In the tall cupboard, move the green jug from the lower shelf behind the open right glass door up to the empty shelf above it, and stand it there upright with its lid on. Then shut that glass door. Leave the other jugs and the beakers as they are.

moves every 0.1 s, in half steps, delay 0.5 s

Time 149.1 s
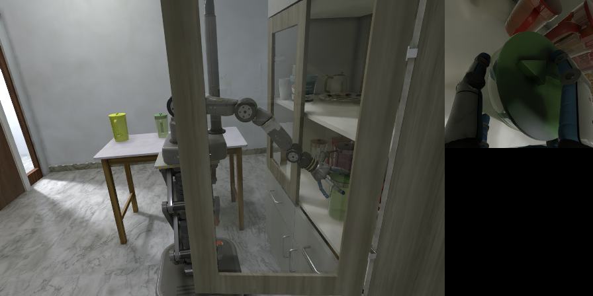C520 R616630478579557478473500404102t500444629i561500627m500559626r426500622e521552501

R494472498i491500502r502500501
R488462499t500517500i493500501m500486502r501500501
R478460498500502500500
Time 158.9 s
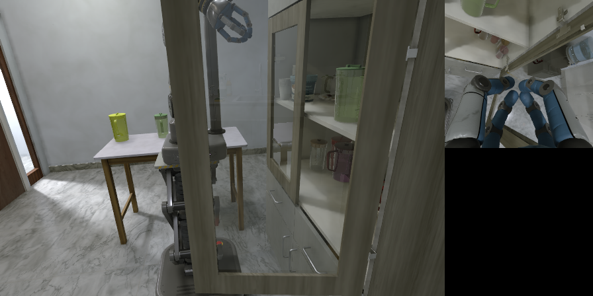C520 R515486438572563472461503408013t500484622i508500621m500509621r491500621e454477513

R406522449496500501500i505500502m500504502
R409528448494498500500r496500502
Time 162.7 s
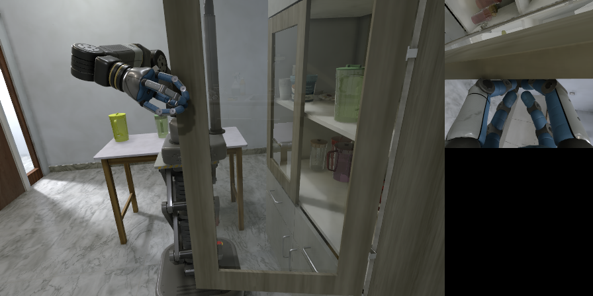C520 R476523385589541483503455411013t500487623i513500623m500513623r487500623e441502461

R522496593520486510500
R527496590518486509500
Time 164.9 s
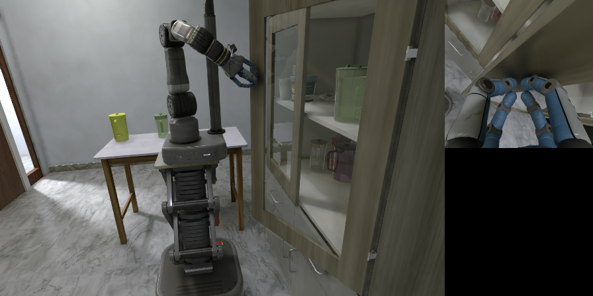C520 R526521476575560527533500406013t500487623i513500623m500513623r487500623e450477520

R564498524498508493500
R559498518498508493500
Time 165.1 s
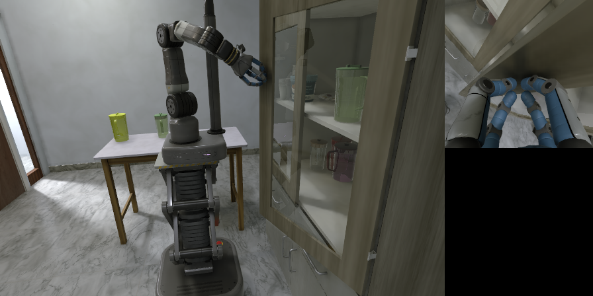C520 R534521482577559525532498405013t500487623i513500623m500513623r487500623e448477520

R552498516498506493500
R546498513498506493500
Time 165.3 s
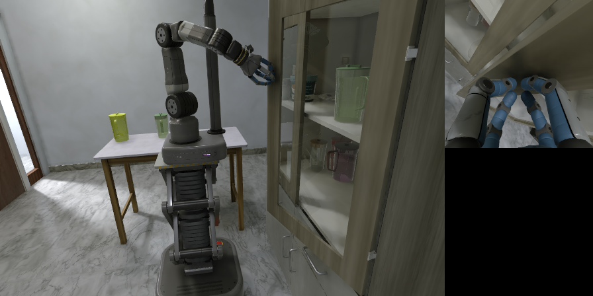C520 R543521487578558523531496405014t500487623i513500623m500513623r487500623e449477518

R540498511498506493500
R535498510500506494500
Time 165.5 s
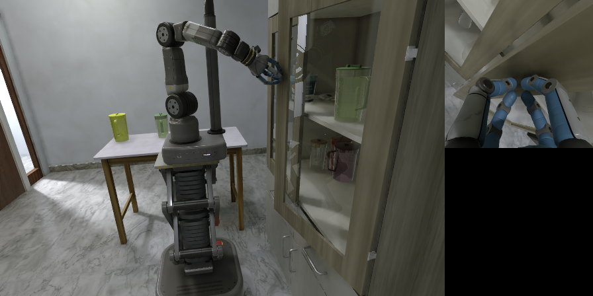C520 R553521491581555520528494404014t500487623i513500623m500513623r487500623e450477516

R529498508499506496500
R523498506499504498500
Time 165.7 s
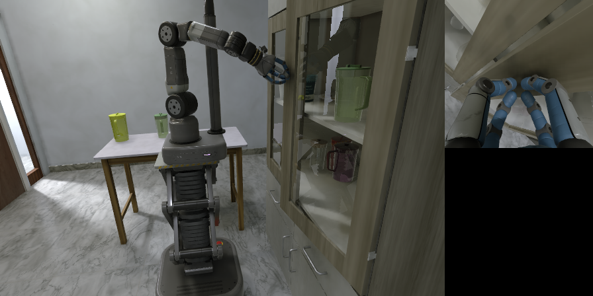C520 R560521493583554517525492403014t500487623i513500623m500513623r487500623e453477514

R517496507499504498500
R509498505
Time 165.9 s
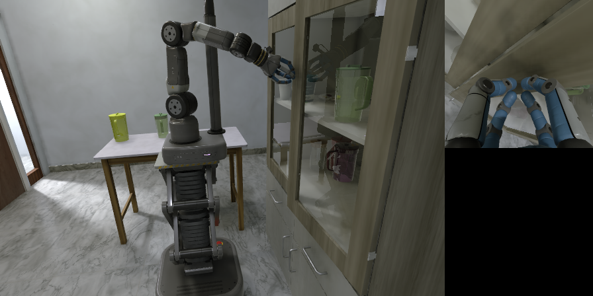C520 R565521495584552515522491403014t500487623i513500623m500513623r487500623e456477513

R501498502501500498500
hold
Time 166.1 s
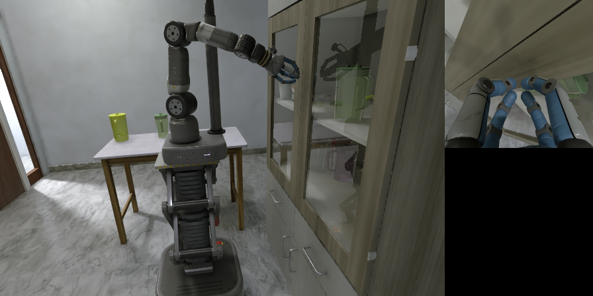C520 R569521496586550513520490403014t500487623i513500623m500513623r487500623e459477512

R496496499
R494496498t500494500i507500500m500507500r493500500
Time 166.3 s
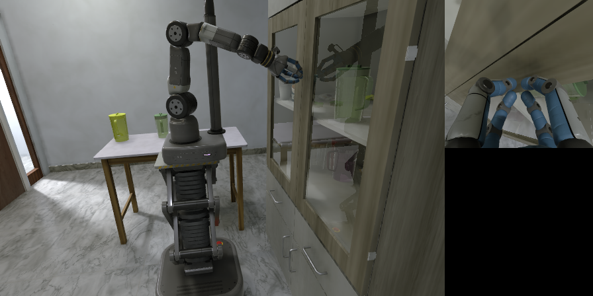C520 R572521496586549511518490402014t500487623i513500623m500513623r487500623e460477512

R478494490t500482500i519500500m500518500r482500500
R456490478t500473500i529500500m500529500r471500500
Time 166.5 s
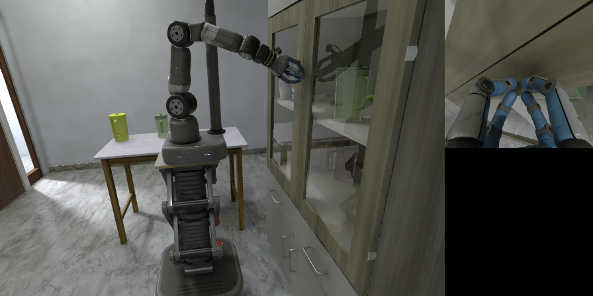C520 R574521497587549510517489402014t500487623i513500623m500513623r487500623e461477511

R439488467t500465500i537500500m500537500r463500500
R428488460t500462500i540500500m500540500r460500500
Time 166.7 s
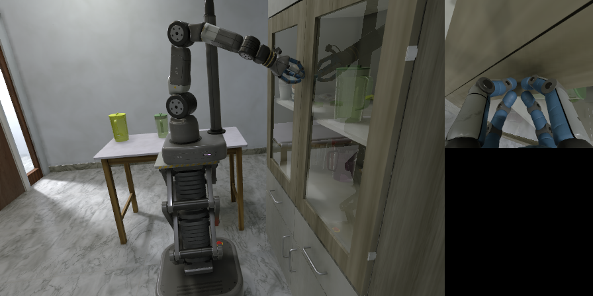C520 R574521497587548510517489402014t500487623i513500623m500513623r487500623e461477511

R428488460t500470500i534500499m500534499r467500499
R431488462t500483500r478500499
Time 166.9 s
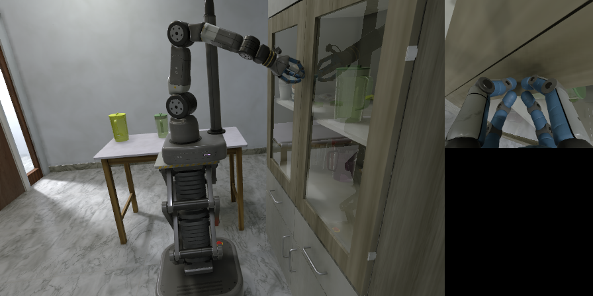C520 R574521497587548510517489402016t500485623i514500623m500514623r486500623e461477511

R442490470t500492500
R455492475t500495499r497500499
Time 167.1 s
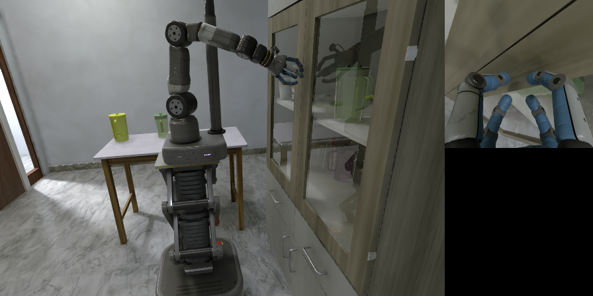C520 R570520494587548510517489402044t500471623i528500623m500527623r473500624e458477512

R475494487i501500500
hold
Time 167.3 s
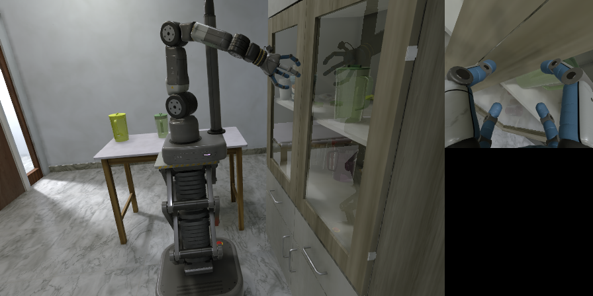C520 R562519490587548510517489402091t500447624i551500624m500551625r449500625e453477514

hold
hold
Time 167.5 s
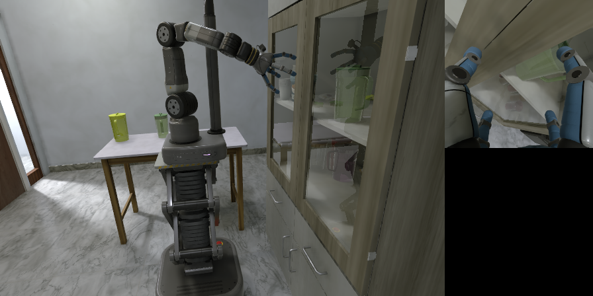C520 R555518486587548510517489402125t500432624i570500623m500569624r431500624e450477517

hold
Rt500501500
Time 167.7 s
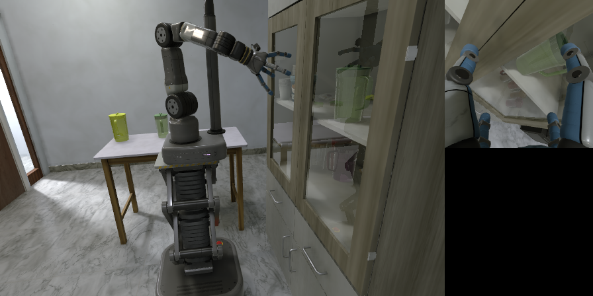C520 R550517483587548510517489402126t500429624i572500623m500572623r427500624e448477518

R497498497
hold
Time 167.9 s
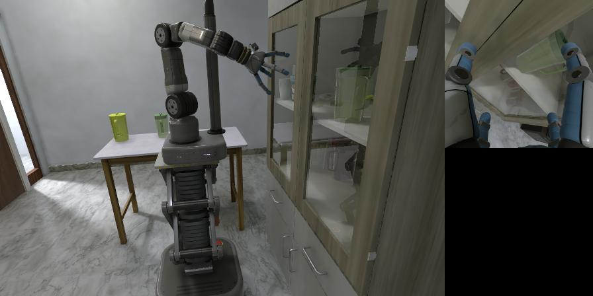C520 R549517483587548510517489402126t500427623i573500623m500572623r428500623e447477519

hold
hold
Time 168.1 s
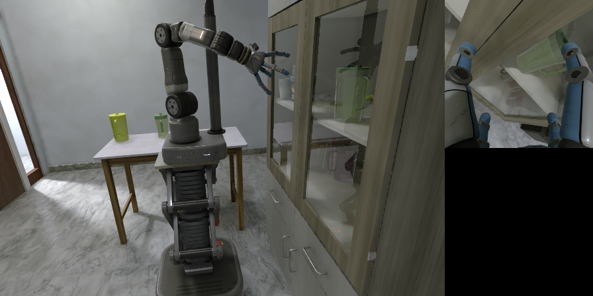C520 R549517483587549510517489402126t500427623i573500623m500572623r428500623e447477519

hold
hold
hold
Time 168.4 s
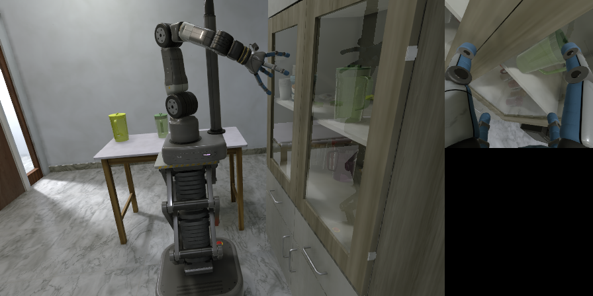C520 R549517483587549510517489402126t500427623i573500623m500572623r428500623e448477519

hold
hold
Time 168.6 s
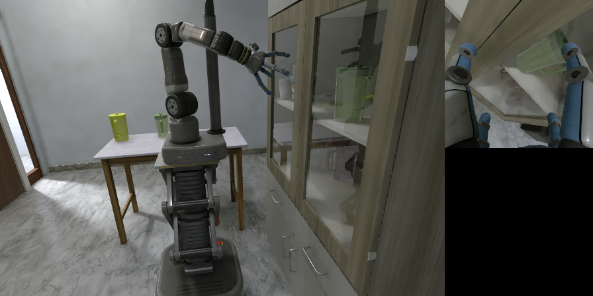C520 R549517482587549510517489402126t500428623i573500623m500572623r428500623e448477519

hold
hold
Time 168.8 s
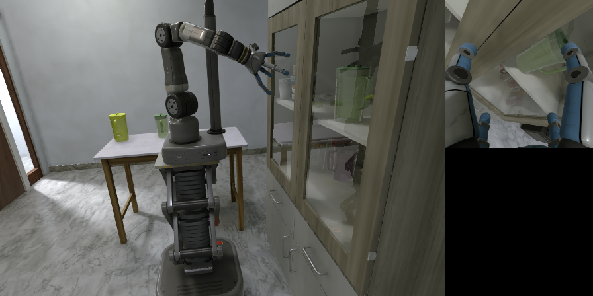C520 R549517482587549510517489402126t500428623i573500623m500572623r428500623e448477519

hold
hold
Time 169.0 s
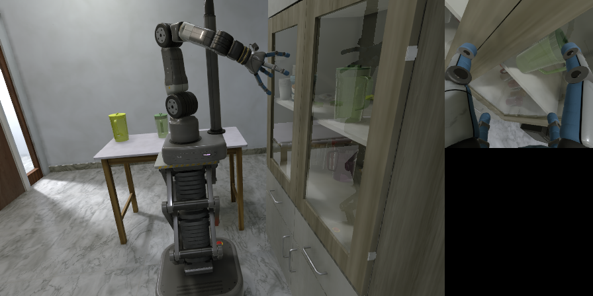C520 R549517482587549510517489402126t500428623i573500623m500572623r428500623e448477519

hold
hold
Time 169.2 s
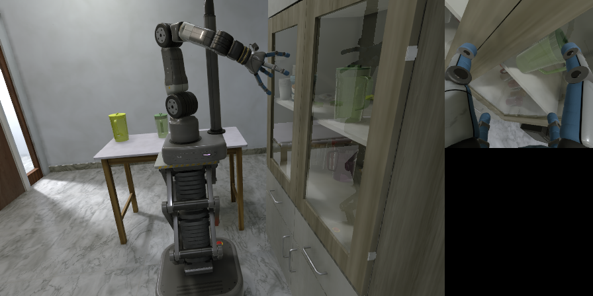C520 R549517482587549510517489402126t500428623i573500623m500572623r428500623e448477519

done
